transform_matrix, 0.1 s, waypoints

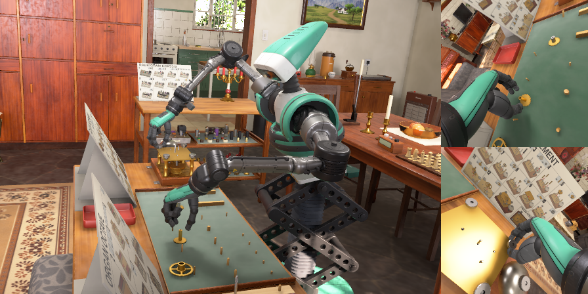R 589 -93 115, -1 0 -100, 91 41 -1, 16, tips 14 30 124, 24 62 125, 6 62 126, -10 42 56, -22 42 51. L 528 505 63, 0 0 -100, -81 58 0, 30, tips 15 -24 124, 24 -69 125, 6 -69 125, -10 -40 66, -22 -39 60. Base. Camera 603 1579 595, -15 -95 -27, -99 13 8
right matrix: -0.405 0.914 -0.009 0.589 0.914 0.405 -0.002 -0.093 0.002 -0.009 -1.000 0.115; gripper: 0.016; thumb: 0.014 0.030 0.124; index: 0.024 0.062 0.125; middle: 0.006 0.062 0.126; ring: -0.010 0.042 0.056; little: -0.022 0.042 0.051
left matrix: -0.580 -0.814 -0.001 0.528 -0.814 0.580 -0.003 0.505 0.003 0.000 -1.000 0.063; gripper: 0.030; thumb: 0.015 -0.024 0.124; index: 0.024 -0.069 0.125; middle: 0.006 -0.069 0.125; ring: -0.010 -0.040 0.066; little: -0.022 -0.039 0.060
base: 0.000 0.000 0.000

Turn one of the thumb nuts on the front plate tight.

right matrix: -0.025 1.000 -0.007 0.589 1.000 0.025 -0.011 -0.093 -0.010 -0.007 -1.000 0.114; gripper: 0.002; thumb: 0.017 0.047 0.119; index: 0.022 0.053 0.123; middle: 0.006 0.053 0.122; ring: -0.010 0.041 0.057; little: -0.022 0.041 0.051
left matrix: -0.587 -0.809 0.001 0.528 -0.809 0.587 -0.001 0.504 0.000 -0.001 -1.000 0.063; gripper: 0.029; thumb: 0.015 -0.025 0.124; index: 0.023 -0.069 0.126; middle: 0.006 -0.068 0.125
